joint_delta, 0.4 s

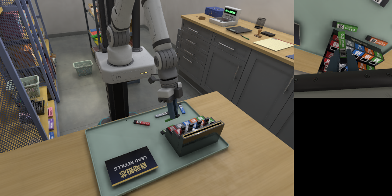R joints -7 29 115 8 14 -33, 611 79 968, 36 8 -93, -52 84 -13, 15. Torso joints 552. Base. Camera 1066 -228 1460, -73 30 -61, 36 93 2

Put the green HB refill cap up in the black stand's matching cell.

R411485550650285499497
